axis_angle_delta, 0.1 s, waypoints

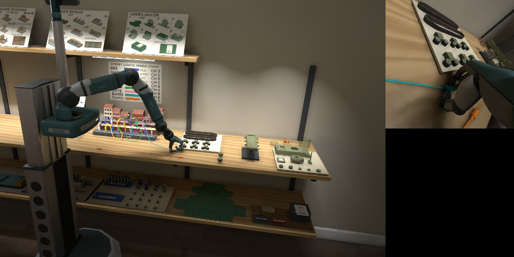R 567 361 -3, 0 0 -100, 83 56 0, 8, tips 18 30 106, 18 64 107, 6 43 74. Base. Camera 903 -1371 822, -13 93 -35, 99 15 4

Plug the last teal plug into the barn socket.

position: 0.0 0.0 -0.1; rotation: 0.89 -0.43 0.15 0.2; gripper: 0.7; thumb: 0.0 0.1 -0.1; index: 0.0 -0.2 0.0; middle: 0.0 0.0 0.0
base: 0.0 0.0 0.0
